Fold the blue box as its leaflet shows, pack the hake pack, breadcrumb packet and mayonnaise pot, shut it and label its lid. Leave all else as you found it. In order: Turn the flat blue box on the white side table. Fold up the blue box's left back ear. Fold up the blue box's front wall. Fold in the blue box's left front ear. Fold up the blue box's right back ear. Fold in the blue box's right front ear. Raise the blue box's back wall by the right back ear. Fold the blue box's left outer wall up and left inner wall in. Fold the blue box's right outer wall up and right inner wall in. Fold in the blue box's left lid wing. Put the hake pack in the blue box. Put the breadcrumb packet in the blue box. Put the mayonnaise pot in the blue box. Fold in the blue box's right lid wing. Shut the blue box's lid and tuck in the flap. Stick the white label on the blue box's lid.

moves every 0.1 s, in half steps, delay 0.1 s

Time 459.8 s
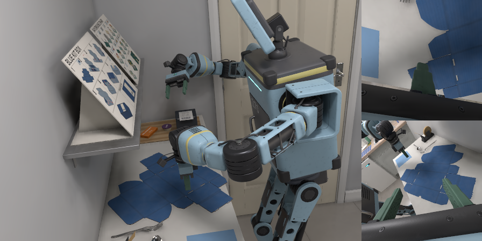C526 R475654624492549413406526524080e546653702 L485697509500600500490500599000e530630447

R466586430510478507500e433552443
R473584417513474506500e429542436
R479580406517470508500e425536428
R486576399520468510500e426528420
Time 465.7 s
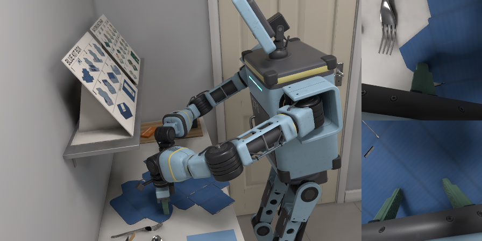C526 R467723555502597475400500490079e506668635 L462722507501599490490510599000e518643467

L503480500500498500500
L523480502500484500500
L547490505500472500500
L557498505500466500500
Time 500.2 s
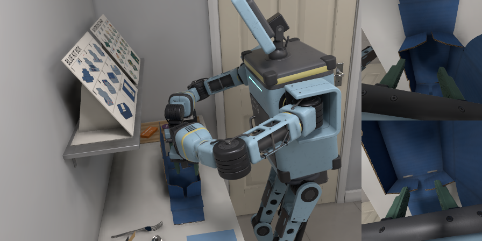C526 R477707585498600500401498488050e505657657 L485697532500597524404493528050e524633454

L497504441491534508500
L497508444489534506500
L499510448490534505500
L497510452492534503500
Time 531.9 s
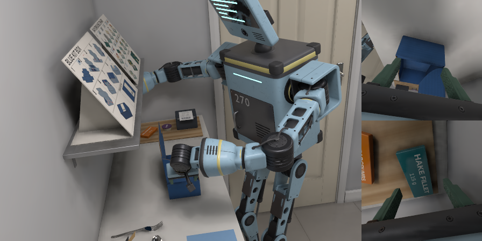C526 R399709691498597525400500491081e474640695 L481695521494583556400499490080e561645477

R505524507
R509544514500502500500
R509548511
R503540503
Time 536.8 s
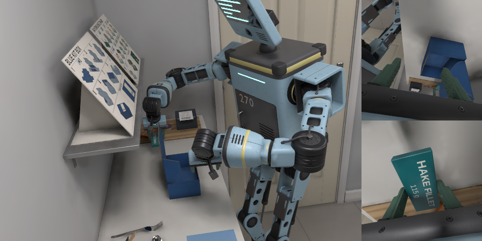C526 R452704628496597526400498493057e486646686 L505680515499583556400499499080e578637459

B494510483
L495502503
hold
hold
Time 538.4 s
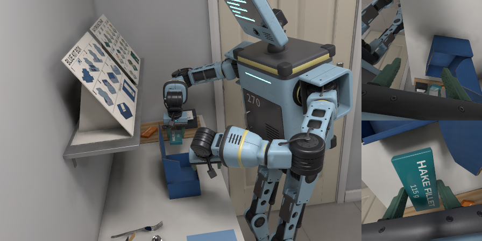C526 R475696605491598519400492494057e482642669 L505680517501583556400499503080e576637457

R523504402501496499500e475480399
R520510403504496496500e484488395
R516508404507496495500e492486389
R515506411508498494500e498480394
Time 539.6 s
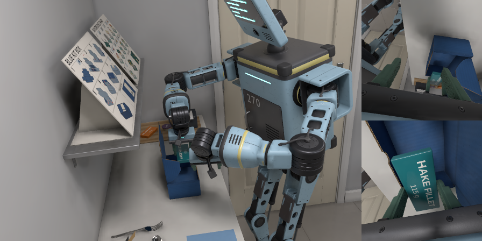C526 R482698574495597526400497491057e479638637 L505680517501583556400499503080e576637457

hold
R500500500
hold
hold
R497498462
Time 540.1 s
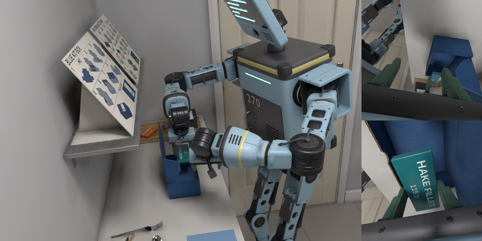C526 R481698574495597526400497491057e479638637 L505680517501583556400499503080e576637457

R493500424
R494522422
R496546445
R496562475
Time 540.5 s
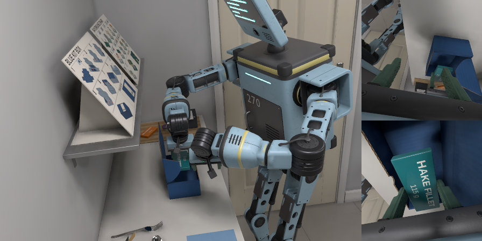C526 R480701561495596526400497491057e481639625 L505680517501583556400499503080e576637457

R497568495
R500570500
R501566499e509526492
R500550500
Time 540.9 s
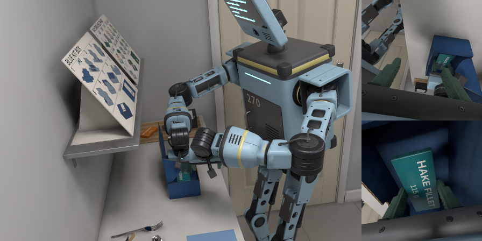C526 R480718559495596526400497491057e484648620 L505680517501583556400499503080e576637457

R500528500
R500516500
R500510500500500500513
hold
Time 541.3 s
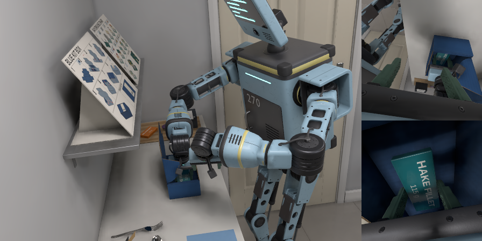C526 R480722559495597526400497491064e485650620 L505680517501583556400499503080e576637457

hold
hold
hold
hold
R500486500
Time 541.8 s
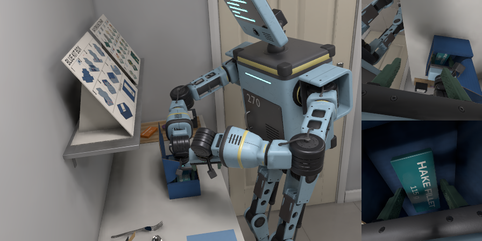C526 R480723559495596526400497491070e485650620 L505680517501583556400499503080e576637457

R500470500
R500444500
R501424501
R500414500
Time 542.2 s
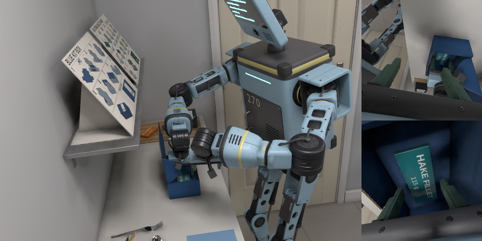C526 R480714559495597526400497491070e484647621 L505680517501583556400499503080e576637457

R500418508501500501511
R498448550506506508500e484466539
R497482594511512512500e480464568
R495498614508514512500e479466586
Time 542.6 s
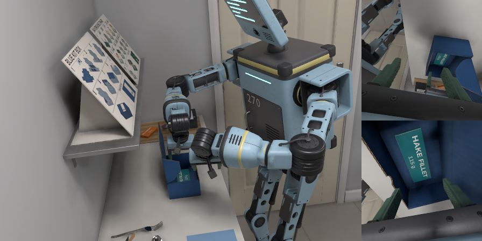C526 R480700569490595530400491495081e480637630 L505680517501583556400499503080e576637457

R492500614503514511500e485476597
R488502613499512510500e493488607
R483500609495512509500e502492617
R479504607490512505500e512494624
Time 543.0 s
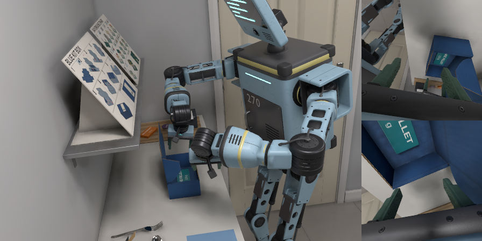C526 R477700593485594530402483505081e478633653 L505680517501583556400499503080e576637457

R473504608488512505500
R466506604486512504500
R462508600486512501500
R454508596486512498500
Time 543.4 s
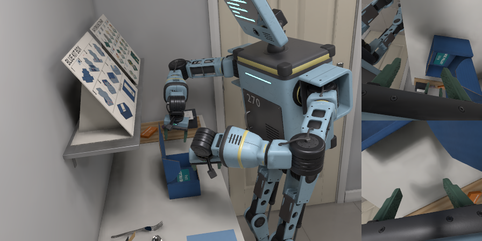C526 R470701616486597521403482516081e485632680 L505680517501583556400499503080e576637457

R448508593487512496500
R443510591487510496500
R438512590487510496500
R437514588490512496500
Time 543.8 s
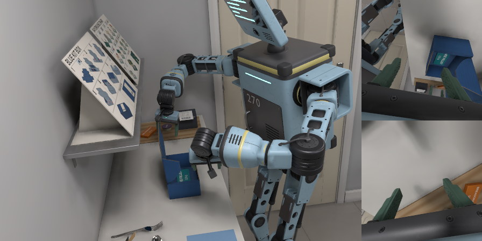C526 R458703636490599512404487525081e496632698 L505680517501583556400499503080e576637457

R437514586491512495500
R437514586491510495500
R435512587491510495500
R435512587491512495500
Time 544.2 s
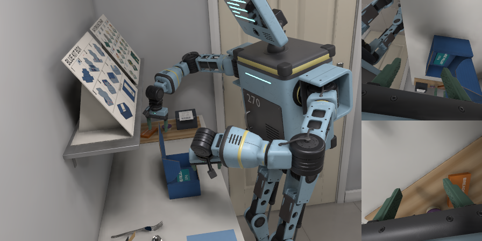C526 R445706653495600507406493533081e500632703 L505680517501583556400499503080e576637457

R438512587491512495500
R441512590493512496500e494500495
R445510585494512497500
R467506551
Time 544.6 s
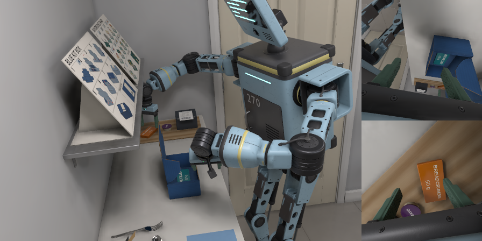C526 R431709675500600500409500543081e500633703 L505680517501583556400499503080e576637457

R490502518500502500500
hold
hold
hold
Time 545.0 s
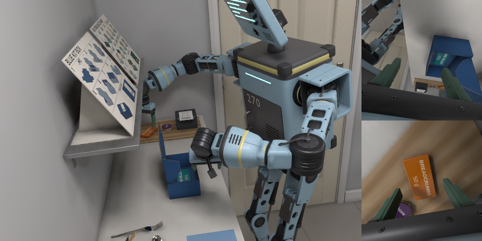C526 R429709677500600500410500543081e500633702 L505680517501583556400499503080e576637457

hold
R501522501500502500500
R503544503
R501550501
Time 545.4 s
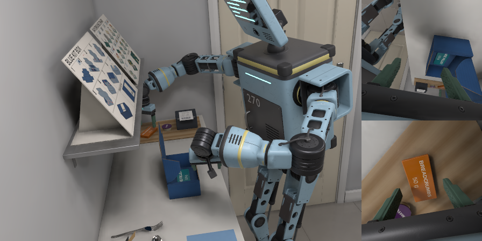C526 R430712677500600500410500544081e500634702 L505680517501583556400499503080e576637457

R499540501
R500528500
R500518500500500500471
R500512500
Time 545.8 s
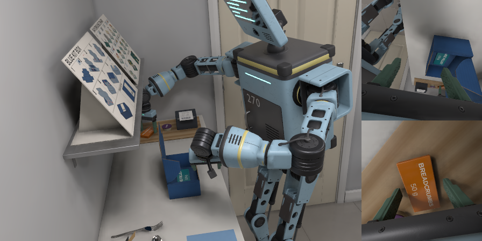C526 R430720677500600500410500544073e498637700 L505680517501583556400499503080e576637457

R500508500
R500504500
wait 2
R500496500500500500495
R500484500
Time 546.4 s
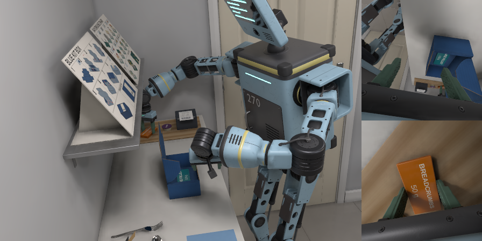C526 R430721677500600500410500544057e498637700 L505680517501583556400499503080e576637457

R500466500
R505458494
R525466463500494500500
R547478429500488500500
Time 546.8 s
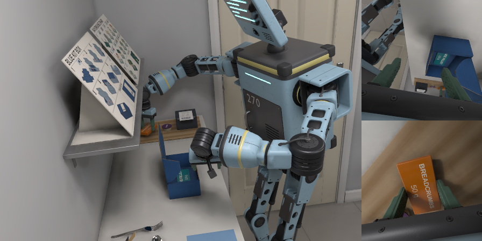C526 R430715677500600500410500544056e500635701 L505680517501583556400499503080e576637457

R559482413501486501500e509486511
R559482413499486501500e505486507
R559482413499484501500
R562486413500484500500
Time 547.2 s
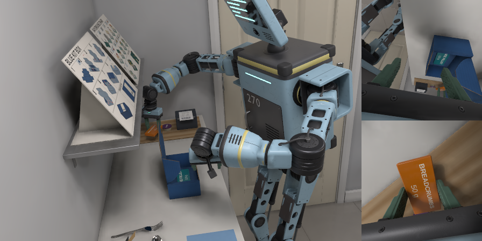C526 R443710658498600500406498534056e502633704 L505680517501583556400499503080e576637457

R559482413499486501500
R559484413499486501500
R560484412499484501500
R559484410499484501500
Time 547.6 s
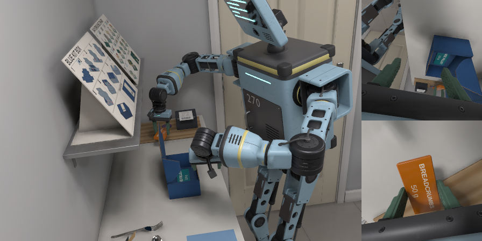C526 R456707638496600499403497523056e499633701 L505680517501583556400499503080e576637457

R555484409499486501500e470498465
R552486409499486501500e463496454
R549486407499484501500
R546488404499484501500
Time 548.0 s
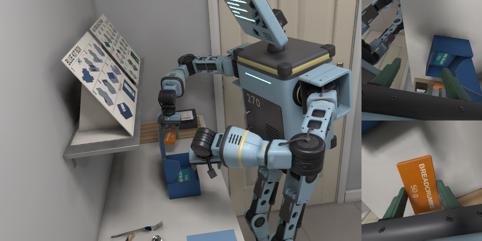C526 R468703619495600498401495512056e491633691 L505680517501583556400499503080e576637457

R540486402500486500500
R536488400500486500500
R531488399501486499500e461500403
R526490397501488499500e466496394
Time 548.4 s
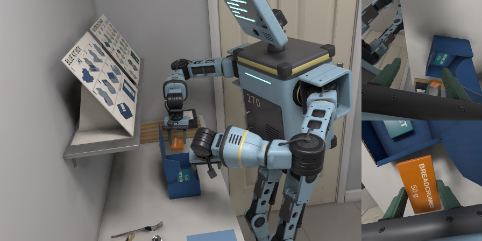C526 R477700597495600497400495500056e482634672 L505680517501583556400499503080e576637457

R521492395504488498500
R517492403504488498500
R509496439501492499500
hold
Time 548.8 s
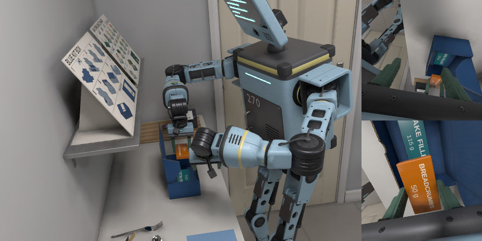C526 R481699576496600500400496491056e478635652 L505680517501583556400499503080e576637457

hold
hold
hold
hold
